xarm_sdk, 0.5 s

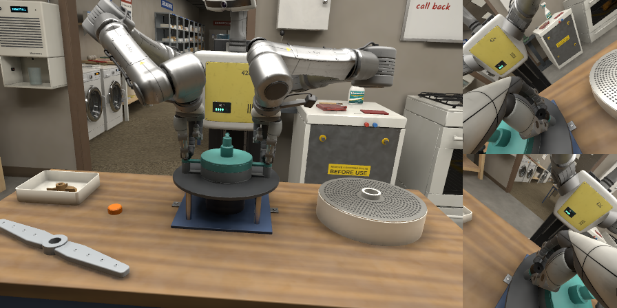R 552 -99 973, -1 1 -100, -100 -3 1, 18, tips 16 33 134, 26 67 135, 6 67 136, -11 46 60. L 552 110 973, -1 0 -100, 100 3 -1, 18, tips 16 -32 134, 27 -66 136, 6 -66 135, -11 -46 60. Base. Camera 1382 57 1245, -95 -5 -31, -6 100 4
right.set_servo_cartesian([551.8, -99.2, 973.5, 179.6, 0.6, -88.3])
right.set_gripper_position(147)
right.move_thumb(15.6, 32.7, 134.2)
right.move_index(26.1, 67.1, 134.9)
right.move_middle(6.3, 66.6, 135.9)
right.move_ring(-11.2, 46.3, 60.0)
left.set_servo_cartesian([551.6, 110.1, 973.4, -179.6, 0.0, 91.6])
left.set_gripper_position(145)
left.move_thumb(15.6, -32.4, 133.7)
left.move_index(26.7, -66.0, 136.0)
left.move_middle(6.3, -66.4, 135.0)
left.move_ring(-10.7, -46.3, 60.1)
base.move(0.0, 0.0, 0.0)

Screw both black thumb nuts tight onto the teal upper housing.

right.set_servo_cartesian([551.8, -98.6, 974.0, 179.7, 0.3, -85.6])
right.set_gripper_position(167)
right.move_thumb(15.6, 31.7, 134.2)
right.move_index(26.1, 68.2, 135.0)
right.move_middle(6.3, 67.8, 136.0)
right.move_ring(-11.1, 46.1, 60.3)
left.set_servo_cartesian([552.1, 111.0, 974.0, -179.8, -0.2, 94.3])
left.set_gripper_position(165)
left.move_thumb(15.4, -30.9, 133.6)
left.move_index(26.7, -67.2, 136.1)
left.move_middle(6.3, -67.6, 135.2)
left.move_ring(-10.6, -45.5, 60.7)
base.move(-0.1, 0.0, 0.0)
